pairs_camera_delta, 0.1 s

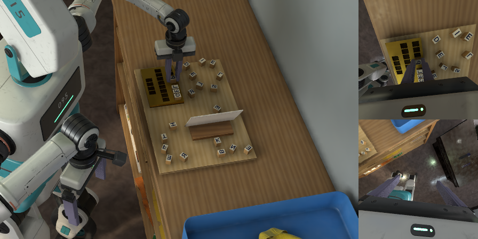R -220 186 1366, -7 62 78, -37 71 -60, 128. L -23 -148 1985, -6 62 78, 97 -14 19, 21. Base. Camera 1507, 7 -62 -78

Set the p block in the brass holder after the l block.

R: position x=+0 y=+0 z=+0 | L: position x=+0 y=+3 z=+3 grip=-21 | base forward=+0 left=+0 turn_left=+0.0
